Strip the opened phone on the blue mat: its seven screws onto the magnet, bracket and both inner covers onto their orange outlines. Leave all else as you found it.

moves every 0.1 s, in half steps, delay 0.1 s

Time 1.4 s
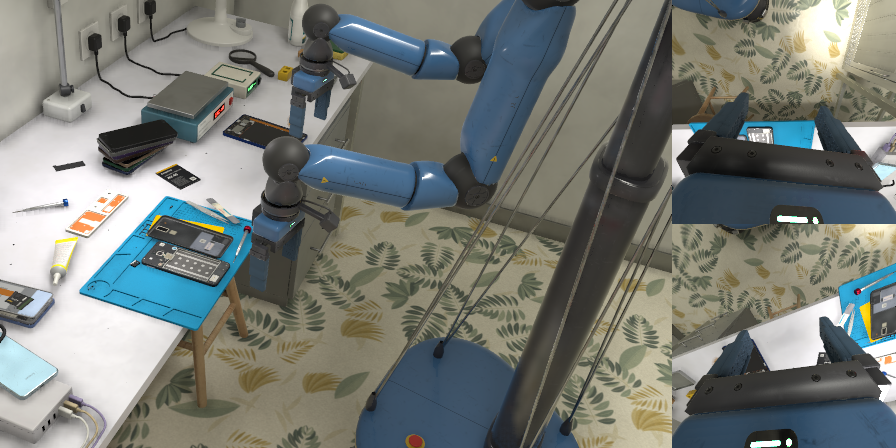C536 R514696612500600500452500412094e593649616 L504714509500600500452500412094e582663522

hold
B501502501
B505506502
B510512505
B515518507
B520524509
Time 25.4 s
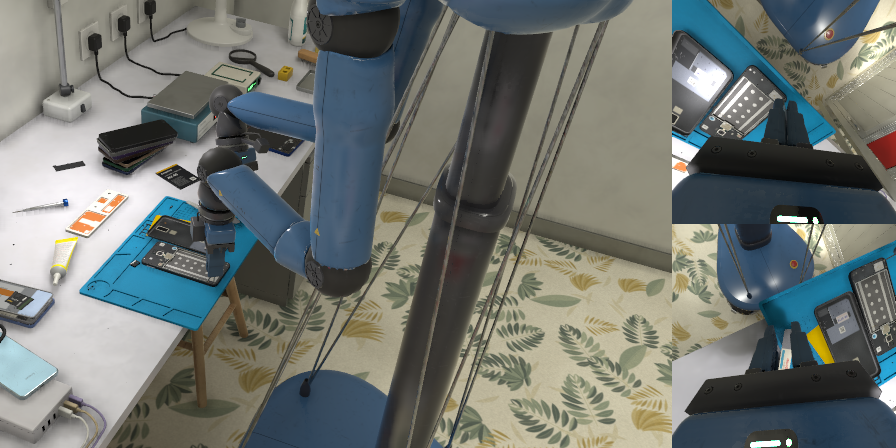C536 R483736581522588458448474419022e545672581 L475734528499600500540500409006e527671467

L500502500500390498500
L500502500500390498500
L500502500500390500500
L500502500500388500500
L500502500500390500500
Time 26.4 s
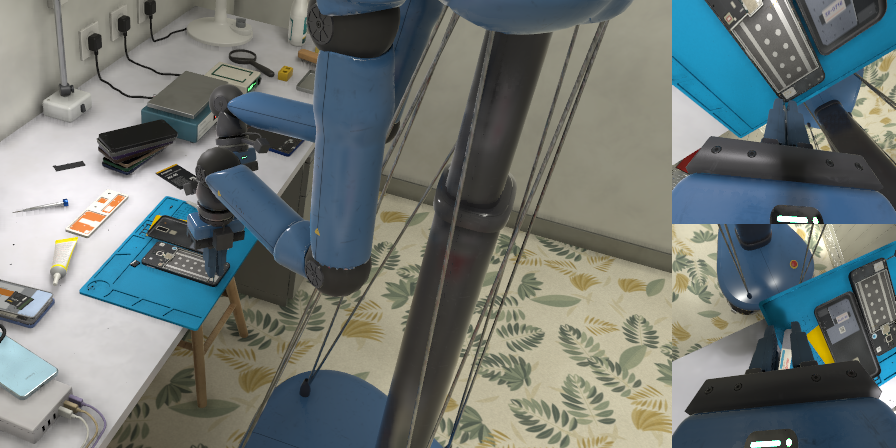C536 R483736581522588458448474419022e545672581 L475734528500600500588500547006e527671467

hold
L502504500500502500510
L502504500500502500506
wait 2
L500504500500508500500
L500504498500546500500
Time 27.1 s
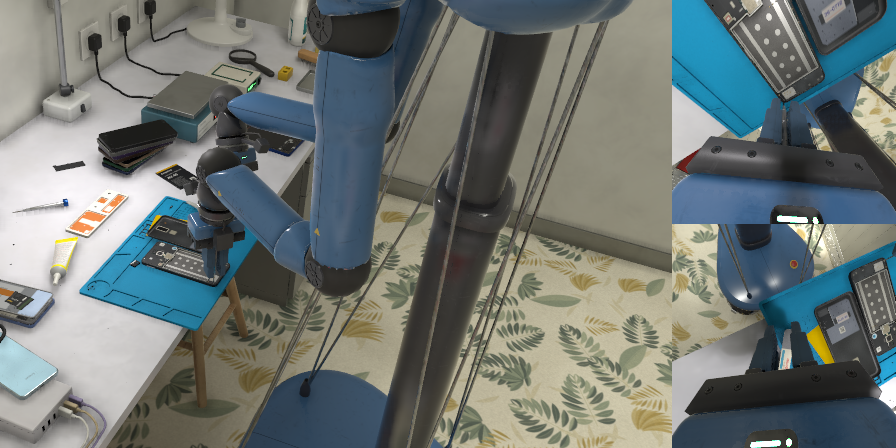C536 R483736581522588458448474419022e545672581 L475734528500600500588500547012e527671467

L500504498500588500500
L500504498500608500500
L502502500500612500500
L502502500500612500500
L500504500500612500500
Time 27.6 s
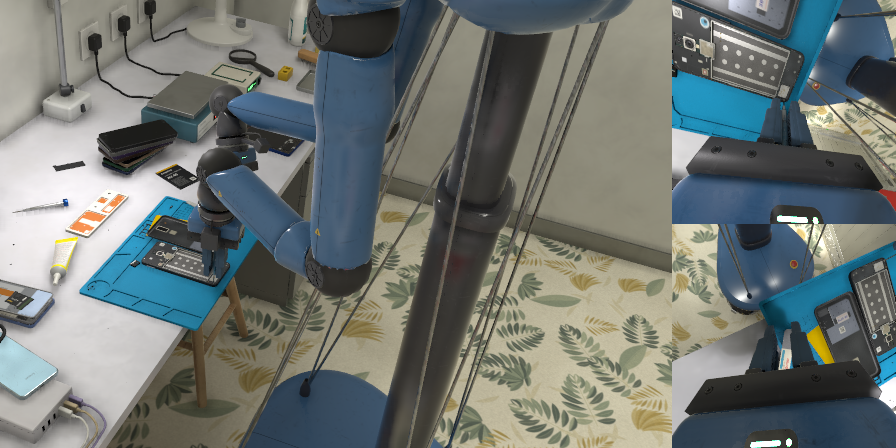C536 R483736581522588458448474419022e545672581 L475734528500600500597500474012e527671467

L500504498500612500500
L500504498500612500500
L500502498500612500500
L500502500498612500500
L500504500498610500500
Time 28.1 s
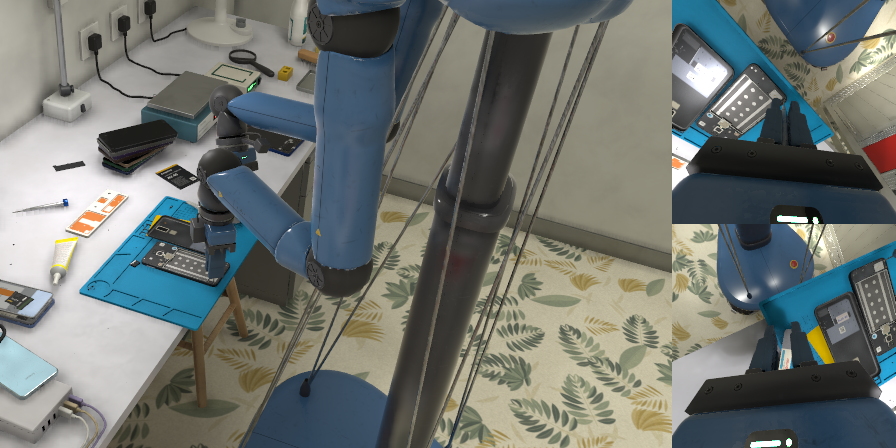C536 R483736581522588458448474419022e545672581 L475734528500600501525501403012e527671466

L500504500500612498500
L500504498500612498500
L500502498500612500500
L502502500500612500500
L500504500500612500500
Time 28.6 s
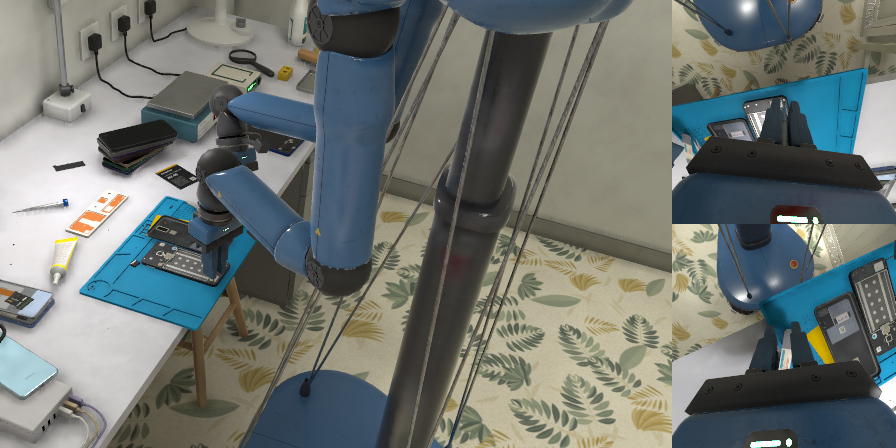C536 R483736581522588458448474419022e545672581 L475734528500600500429500429012e527671467

L500504500500612500500
L500504500500612500500
L502502500500612500500
L500502498500612500500
L500504498500610500500
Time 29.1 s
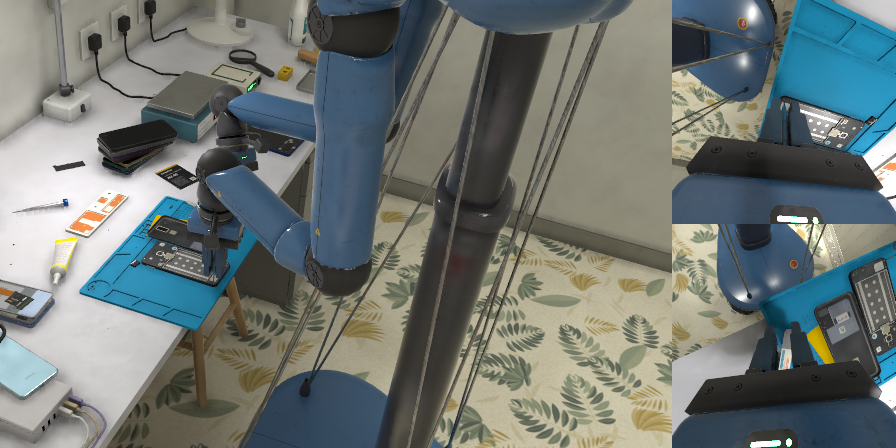C536 R483736581522588458448474419022e545672581 L475734528500600500403500526012e527671467

L500504500500610500500
L502504500500612500500
L500502500500612500500
L500502498500612500500
L500504500500612500500
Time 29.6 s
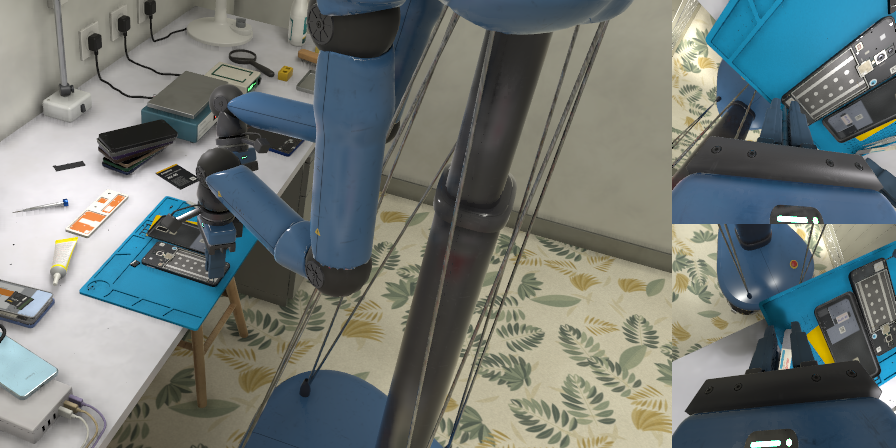C536 R483736581522588458448474419022e545672581 L475734528500600500483500599012e527671467

L500504500500612500500
L500504500500604500500
L502502498500566500500
L502502498500524500500
L500504500500506500500
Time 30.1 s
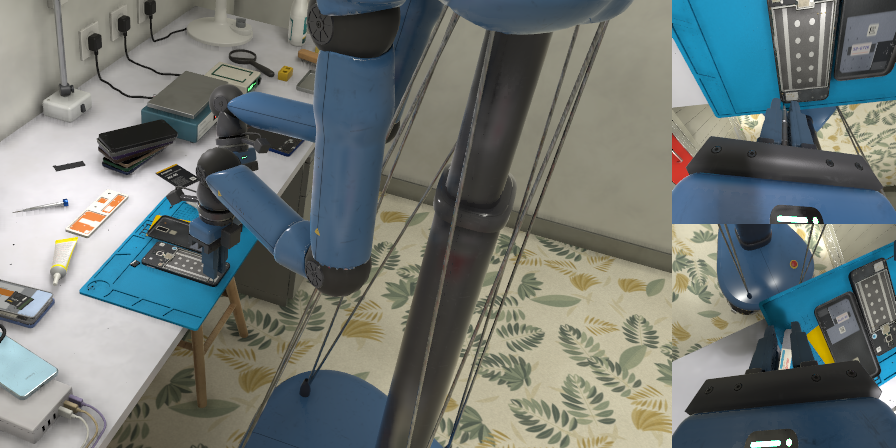C536 R483736581522588458448474419022e545672581 L475734528500600500559500581012e527671467

L500504500500502500487
hold
hold
hold
hold
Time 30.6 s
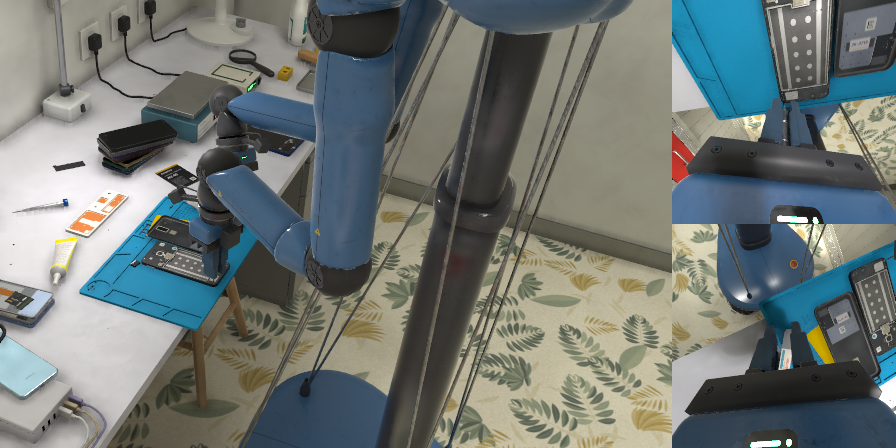C536 R483736581522588458448474419022e545672581 L475734528500600500560500580007e527671467

hold
hold
hold
L500502500500454500500
L500502500500408500500
L500502500500392500500
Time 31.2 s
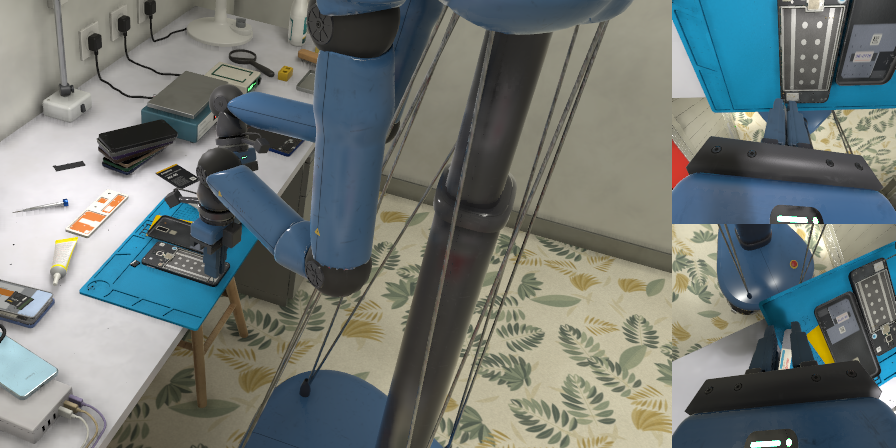C536 R483736581522588458448474419022e545672581 L475734528500600500539500592006e527671467

L500502500500390500500
L500502500500390500500
L500502500500390500500
L500502500500390500500
L500502500500390500500
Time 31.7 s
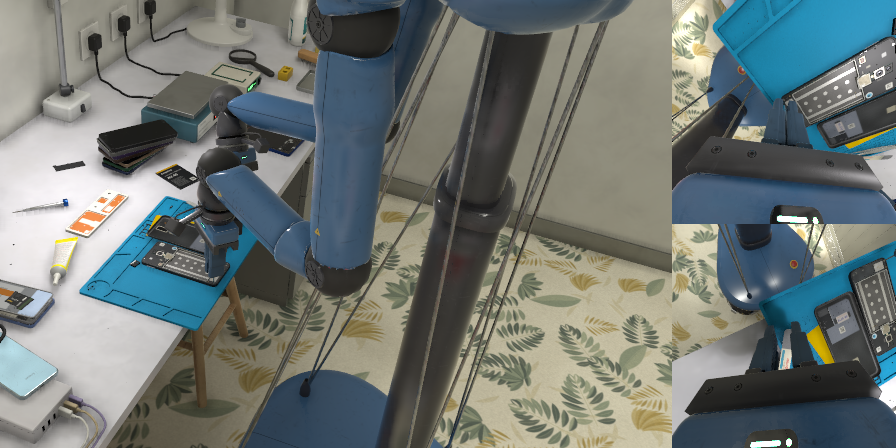C536 R483736581522588458448474419022e545672581 L475734528500600500441500581006e527671467

L500502500500390500500
L500502500500390500500
L500502500500388500500
L500502500500390500500
L500502500500390500500
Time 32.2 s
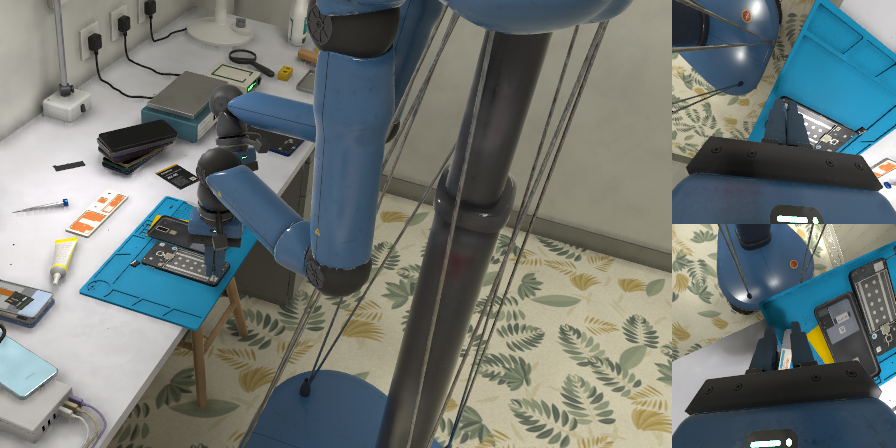C536 R483736581522588458448474419022e545672581 L475734528500600500401500489006e527671467

L500502500500390500500
L500502500500390500500
L500502500500390500500
L500502500500388500500
L500502500500388500500
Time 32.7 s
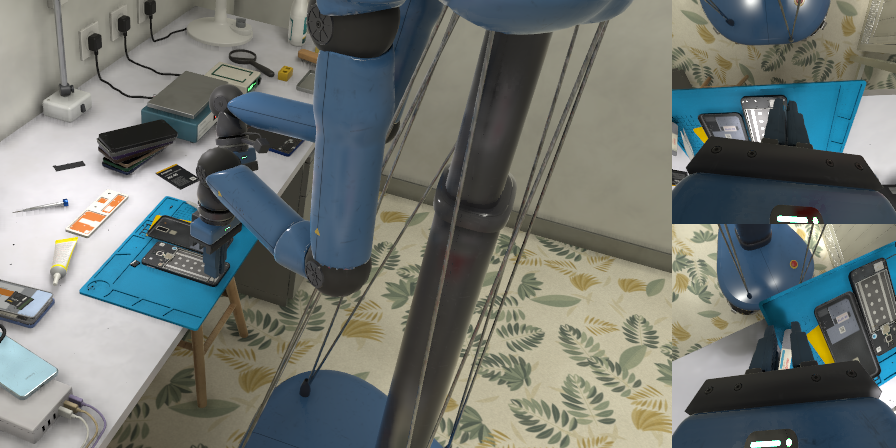C536 R483736581522588458448474419022e545672581 L475734528500600500459500409006e527671467

L500502500500390500500
L500502500500390500500
L502502500500390500500
L502502500500390500500
L500502500500390500500
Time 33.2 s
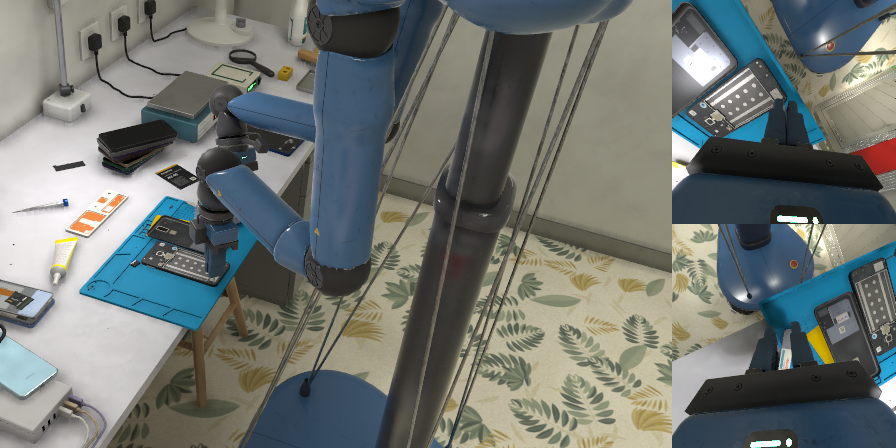C536 R483736581522588458448474419022e545672581 L475734528500600500558500419006e527671467

L500502500500390500500
L500502500500388502500
L502502500500390502500
L500502500502390500500
L500502500502398500500
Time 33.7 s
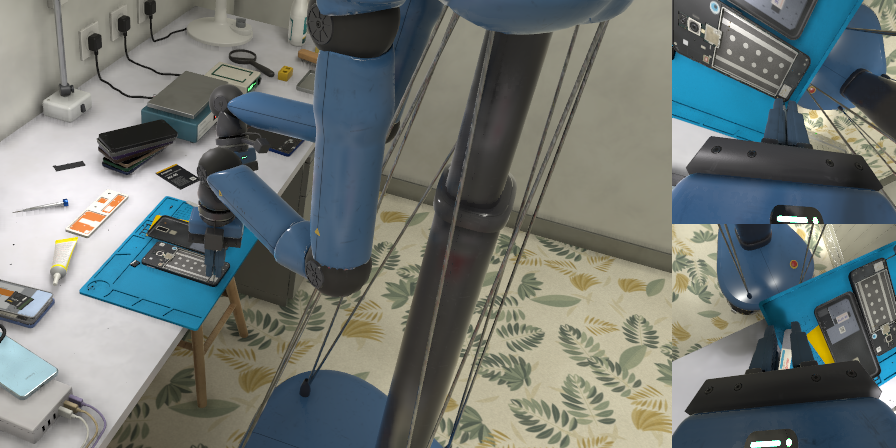C536 R483736581522588458448474419022e545672581 L475734528499600500600501509006e527671467

L500502500500436500500
L500502500500478500500
L500502500500496500500
hold
L500502500500500500510
L500502500500500500507
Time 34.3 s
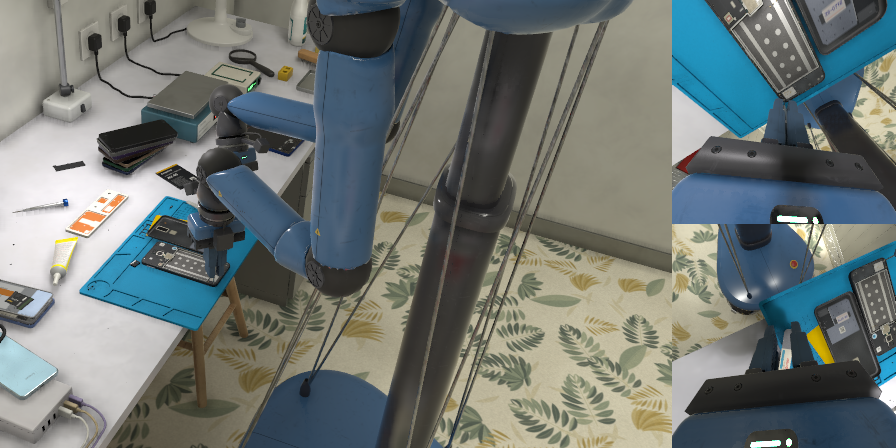C536 R483736581522588458448474419022e545672581 L475734528500600500588500547006e527671467

hold
hold
hold
hold
L500502500500508500500
L500502500500548500500
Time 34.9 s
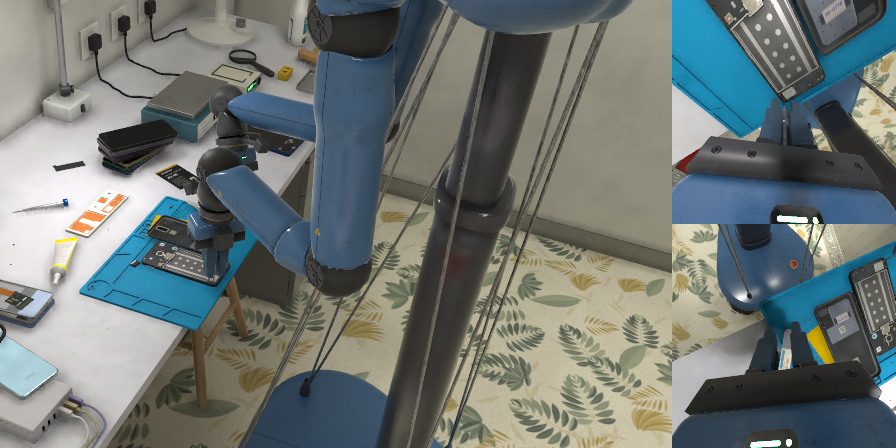C536 R483736581522588458448474419022e545672581 L475734528500600500588500547013e527671467

L500502498500588500500
L500502498500608500500
L502502500500612500500
L502502500500612500500
L500502500500612500500
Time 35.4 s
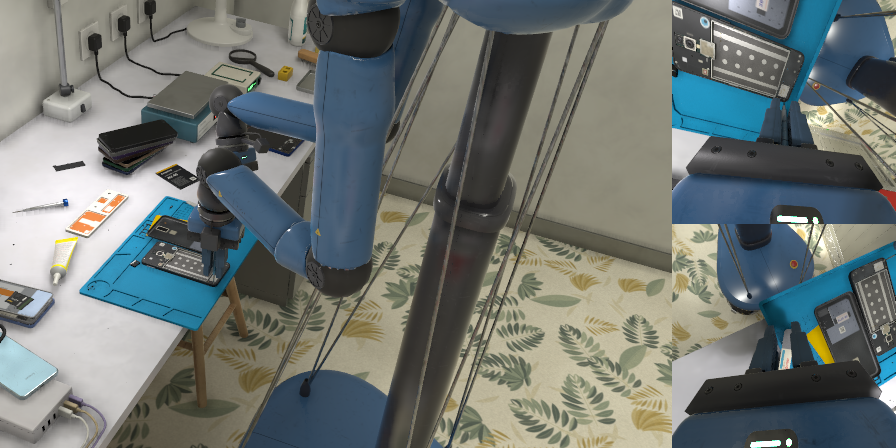C536 R483736581522588458448474419022e545672581 L475734528500600500597500474013e527671467

L500502500500612500500
L500502500500612500500
L500502500498612500500
L500502500498612500500
L500502500500612500500
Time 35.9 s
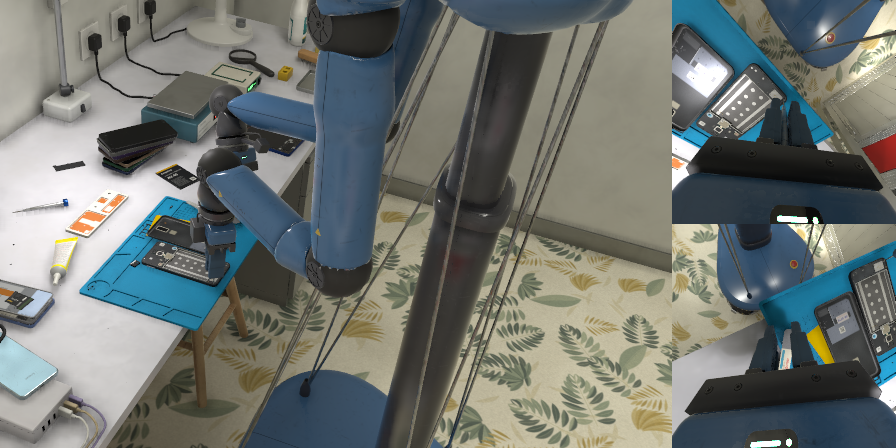C536 R483736581522588458448474419022e545672581 L475734528500600500526500403013e527671467

L500502498500612500500
L500502498500612500500
L500502500500612500500
L500502500500610500500
L500502500498610500500
